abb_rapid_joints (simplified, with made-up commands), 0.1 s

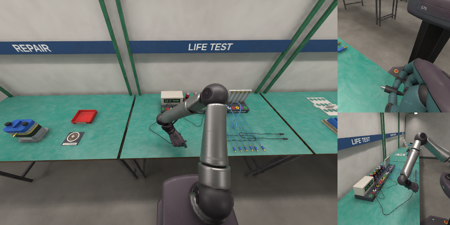R joints 7 57 41 102 -46 87 -129, 387 34 70, 16 -46 -88, -95 -33 0, 1, tips 18 35 105, 18 58 107, 6 45 62, -10 43 56, -22 42 51. Torso joints 701. Base. Camera 22 152 785, 67 -2 -74, -3 -100 0
MoveAbsJ [6.8,57.4,40.5,102.4,-45.8,87.0,-129.1], v10, fine, tool0;
g_MoveTo 1.1;
Set_thumb [18.2,35.1,105.4];
Set_index [18.5,57.5,106.9];
Set_middle [6.4,44.9,62.3];
Set_ring [-9.7,43.4,56.1];
Set_little [-22.0,41.9,50.9];
Set_torso [700.9];
Set_base [0.0,0.0,0.0];

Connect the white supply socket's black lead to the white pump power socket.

MoveAbsJ [6.7,57.4,40.4,102.4,-45.9,87.0,-129.1], v10, fine, tool0;
g_MoveTo 0.0;
Set_thumb [18.4,40.3,103.5];
Set_index [19.1,52.7,104.2];
Set_middle [6.4,44.9,62.2];
Set_ring [-9.8,43.7,56.1];
Set_little [-21.4,41.2,51.5];
Set_base [-0.1,0.0,0.0];
